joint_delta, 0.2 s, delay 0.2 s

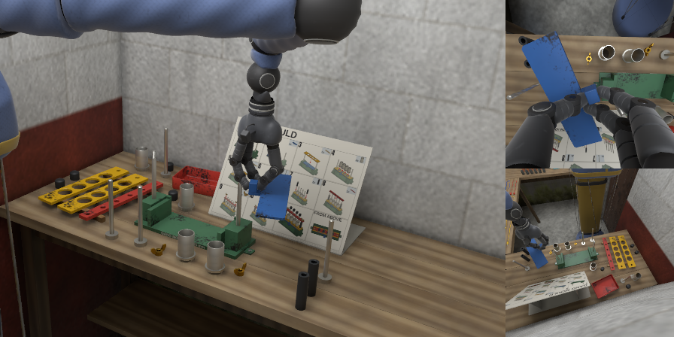R joints 100 66 -116 116 -73 -5 45, 621 -447 227, 1 0 -100, -8 100 0, 0, tips 0 -13 175, 15 20 178, -15 -1 174. Torso joints 885. Base. Camera -565 -1238 860, 76 52 -39, 58 -81 6

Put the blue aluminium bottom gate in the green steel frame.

R539456510577467522375500t500522489i500474489m500494497 T501 B500500500
